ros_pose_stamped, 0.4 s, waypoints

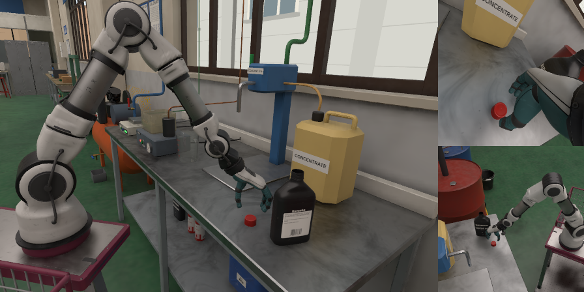R 509 -607 71, 0 0 -100, 17 -98 0, 60, tips 15 9 125, 21 84 126, 4 84 125, -13 85 122. Camera -250 -627 508, 94 16 -31, 18 -98 3
pose: {position: {x: 0.5089, y: -0.6069, z: 0.0709}, orientation: {x: -0.996, y: -0.087, z: -0.001, w: 0.002}}
gripper: {position: 0.0597}
thumb: {thumb_x: 0.0150, thumb_y: 0.0094, thumb_z: 0.1246}
index: {index_x: 0.0210, index_y: 0.0837, index_z: 0.1255}
middle: {middle_x: 0.0041, middle_y: 0.0845, middle_z: 0.1254}
ring: {ring_x: -0.0127, ring_y: 0.0850, ring_z: 0.1216}

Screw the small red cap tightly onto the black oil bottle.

pose: {position: {x: 0.5107, y: -0.6100, z: 0.0486}, orientation: {x: -0.996, y: -0.086, z: -0.002, w: 0.001}}
gripper: {position: 0.0505}
thumb: {thumb_x: 0.0150, thumb_y: 0.0149, thumb_z: 0.1246}
index: {index_x: 0.0210, index_y: 0.0797, index_z: 0.1255}
middle: {middle_x: 0.0041, middle_y: 0.0815, middle_z: 0.1254}
ring: {ring_x: -0.0127, ring_y: 0.0810, ring_z: 0.1216}
